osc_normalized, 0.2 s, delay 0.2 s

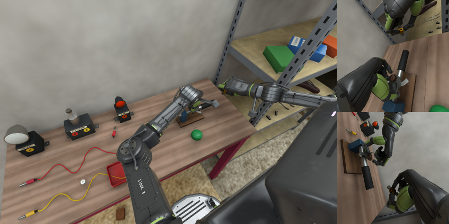R 476 -343 137, 59 -17 -79, 69 61 39, 8, tips 17 29 106, 18 60 108, 6 44 67, -10 41 59, -22 40 54. L 500 -195 80, 4 -6 -100, -59 81 -7, 16, tips 17 -25 107, 17 -69 108, 6 -43 75, -10 -40 66, -21 -39 59. Base. Camera 108 217 737, 51 -33 -79, -51 -86 2

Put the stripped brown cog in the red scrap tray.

[0.000, 0.000, 0.000, 0.000, 0.000, 0.000, 1.00, 0.000, 0.000, 0.000, -0.005, -0.003, 0.008, 0.000, 0.000, 0.000, 0.000, 0.000, 0.000, 0.000, 0.000, 0.000, -0.006, 0.001, 0.021, 0.000, 0.000, 0.000, 0.67, 0.000, 0.000, 0.000, 0.000, 0.000, 0.000, 0.000, 0.000, 0.000, 0.000, 0.000, 0.000, 0.000, 0.000, 0.000, 0.000, 0.000, 0.000]
